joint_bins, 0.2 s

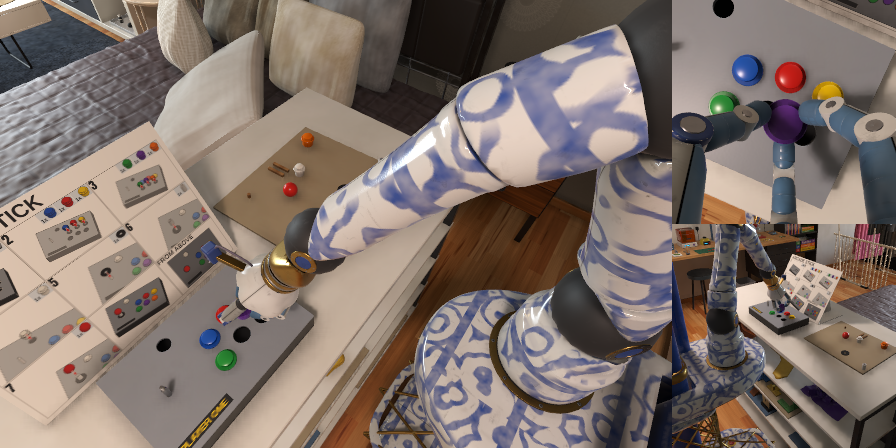R joints -43 17 -15 127 19 7 108, 476 227 938, 45 21 -87, -5 -96 -26, 25, tips 0 -20 147, 18 11 146, -18 10 147. Torso joints 524. Base. Camera 205 365 1505, 36 -50 -79, -80 -60 3

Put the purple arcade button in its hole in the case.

127 139 135 127 131 119 129 18 128 128 128 128 128 128 128 128 128 128 128 128 128
